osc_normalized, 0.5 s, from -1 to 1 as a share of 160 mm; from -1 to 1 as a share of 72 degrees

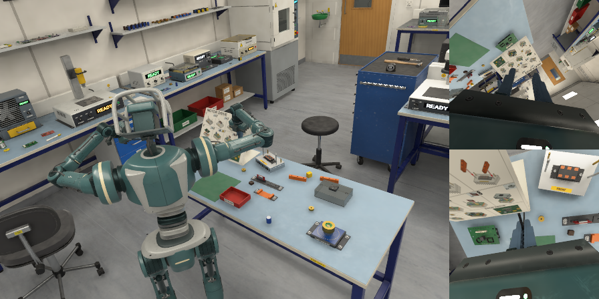R 451 -522 988, 20 -10 -97, -83 -54 -12, 3. L 501 54 1140, 49 -68 -55, 76 3 65, 36. Base. Camera -1157 7 1883, 84 -22 -50, -32 -94 -12

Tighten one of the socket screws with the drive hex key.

[-0.107, -0.670, -0.179, 0.078, 0.104, -0.214, 0.99, 0.000, 0.000, 0.000, 0.000, 0.000, 0.000, 0.35, 0.000, 0.000, 0.000]
